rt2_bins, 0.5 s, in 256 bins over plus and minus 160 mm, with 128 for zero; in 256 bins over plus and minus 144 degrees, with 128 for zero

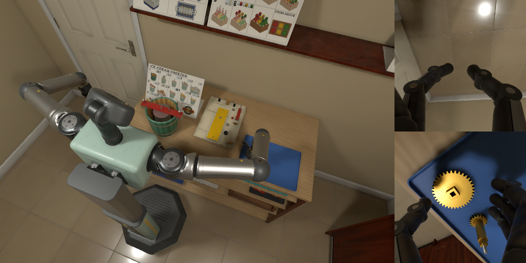R 434 -571 55, 0 0 -100, 88 -47 0, 83, tips 0 -51 145, 23 50 147, 0 50 147, -23 50 147. L 420 544 52, 1 1 -100, -99 15 -1, 19, tips 0 19 145, 23 -102 129, 0 -17 147, -23 -103 129. Base. Camera -236 -436 1327, 50 17 -85, 36 -93 3

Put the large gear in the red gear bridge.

0 122 130 123 128 128 128 86 128 128 128 128 128 128 128 128 128 128 128 128 128 128 128 128 128 128 216 128 128 128 128 128 128 128 128 128 128 128 128 128 128 128
